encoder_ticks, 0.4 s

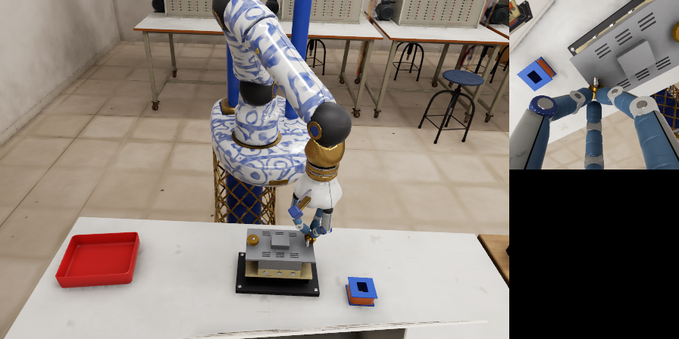R joints 33 36 50 98 -30 61 -167, 528 29 162, -1 1 -100, -97 -24 0, 5, tips 0 -10 147, 9 5 147, -9 5 147. Torso joints 574. Base. Camera 1026 -203 703, -79 16 -59, 18 98 3
2421,2455,2615,3163,1706,2742,147,5,0,-10,147,9,5,147,-9,5,147,574,0,0,2048

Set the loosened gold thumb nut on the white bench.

2414,2444,2605,3172,1712,2738,187,36,0,-26,147,22,13,146,-22,13,146,574,0,0,2048
